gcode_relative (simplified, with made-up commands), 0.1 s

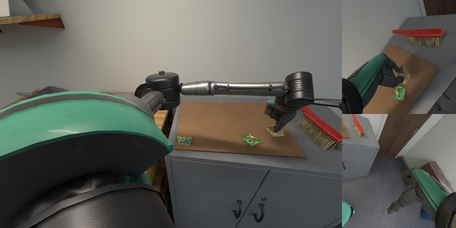R 320 -301 1204, 0 0 -100, 100 0 0, 96, tips 15 -12 123, 21 106 124, 4 106 125, -13 107 122, -28 104 102. L 577 234 986, 0 1 -100, -89 -46 0, 0, tips 15 -36 125, 16 -58 126, 7 -44 67, -10 -41 60, -22 -41 54. Base. Head 60 35. Camera 79 76 1359, 36 71 -60, 86 -50 -7

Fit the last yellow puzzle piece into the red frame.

T2 G91 G1 X-11.7 Y19.9 Z0.9 A0.0 B0.0 C3.3 S0.0
